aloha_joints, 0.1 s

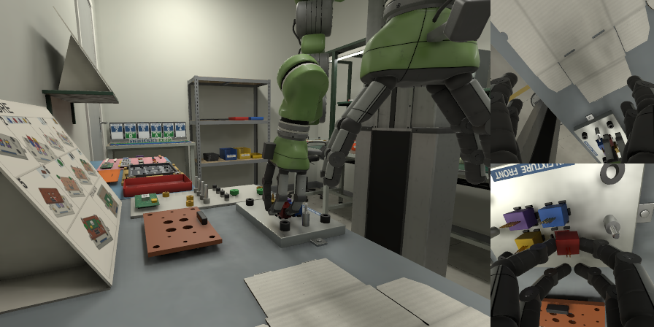R joints -51 11 22 70 118 137 93, 389 115 50, 8 -18 -98, 12 98 -17, 20, tips 18 -23 145, 18 13 146, -18 10 147, -18 -9 147. L joints 32 -26 81 59 118 150 -128, 404 398 173, 0 0 -100, 83 -56 0, 126, tips 18 74 147, 18 -74 147, -18 -74 147, -18 74 147. Torso joints 768. Base. Camera 661 585 228, -38 -91 -16, -92 39 -1
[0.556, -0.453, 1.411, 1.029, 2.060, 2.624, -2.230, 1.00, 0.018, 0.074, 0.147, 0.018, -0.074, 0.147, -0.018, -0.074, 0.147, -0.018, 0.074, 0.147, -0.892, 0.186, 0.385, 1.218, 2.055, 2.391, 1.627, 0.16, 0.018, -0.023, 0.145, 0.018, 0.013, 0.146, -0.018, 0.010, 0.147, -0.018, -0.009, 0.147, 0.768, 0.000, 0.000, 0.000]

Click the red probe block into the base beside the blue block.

[0.556, -0.454, 1.411, 1.030, 2.060, 2.624, -2.230, 1.00, 0.018, 0.074, 0.147, 0.018, -0.074, 0.147, -0.018, -0.074, 0.147, -0.018, 0.074, 0.147, -0.890, 0.166, 0.440, 1.223, 1.996, 2.467, 1.561, 0.04, 0.018, -0.004, 0.137, 0.018, -0.010, 0.135, -0.018, 0.010, 0.147, -0.018, -0.009, 0.147, 0.768, 0.000, 0.000, 0.000]
